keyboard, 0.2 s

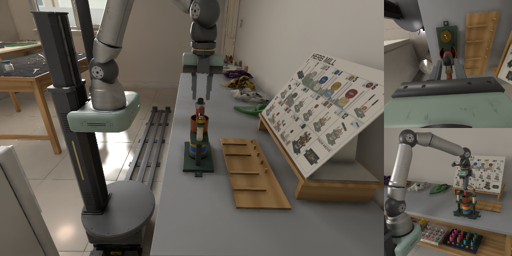R 34 210 608, 0 100 0, 100 0 1, 30. Base. Camera 1240, 1 47 88, 100 -3 0

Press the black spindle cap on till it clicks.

> f7
